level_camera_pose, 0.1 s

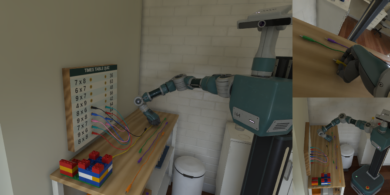R 85 515 1147, 11 97 21, 88 0 -47, 0, tips 18 36 105, 19 56 107, 7 43 66, -10 40 59, -21 41 53. Base. Camera 511, 1 26 97, 100 -5 0
R521629537511597521588500453000t500500500i500500500m500500500r500500500l500500500 B500500500

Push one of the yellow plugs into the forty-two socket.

R521625537507597522590503457000t501512493i502487492m500501498r500501499l500501498
